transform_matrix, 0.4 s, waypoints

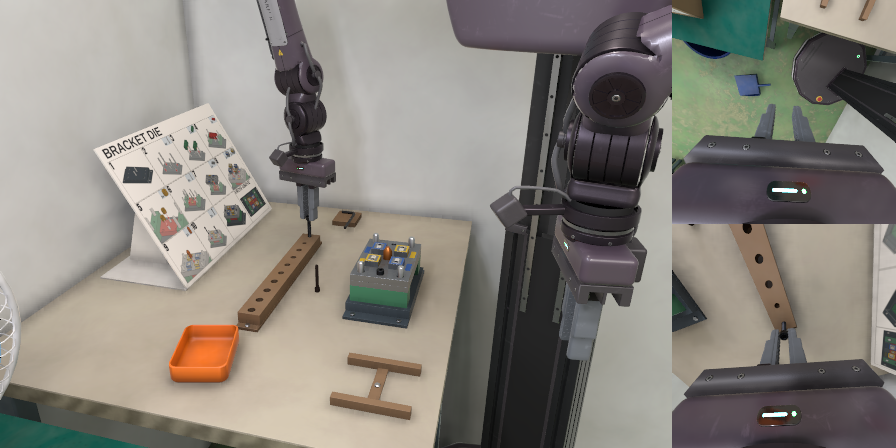R 9 -483 80, 0 0 -100, 13 -99 0, 12. L 299 139 185, 1 0 -100, -86 -50 0, 24. Camera 842 251 531, -72 -57 -39, -62 79 -1
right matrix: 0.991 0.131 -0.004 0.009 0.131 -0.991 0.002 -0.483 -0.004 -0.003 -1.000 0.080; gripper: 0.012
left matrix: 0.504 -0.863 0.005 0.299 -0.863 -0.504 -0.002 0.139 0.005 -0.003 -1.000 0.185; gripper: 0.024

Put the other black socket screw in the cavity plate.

right matrix: 0.991 0.130 -0.004 0.010 0.130 -0.991 0.002 -0.477 -0.004 -0.002 -1.000 0.126; gripper: 0.000
left matrix: 0.504 -0.864 0.005 0.299 -0.864 -0.504 -0.004 0.138 0.006 -0.003 -1.000 0.185
